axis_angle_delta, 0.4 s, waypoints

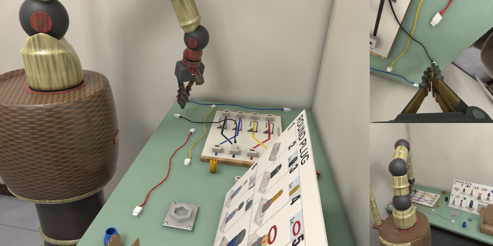R 411 210 73, -18 31 -93, -87 -49 1, 0. Camera 468 -887 531, -4 89 -45, 100 4 0

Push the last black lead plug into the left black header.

position: -0.1 0.9 -0.6; rotation: 0.12 0.23 0.97 26.0; gripper: 3.2
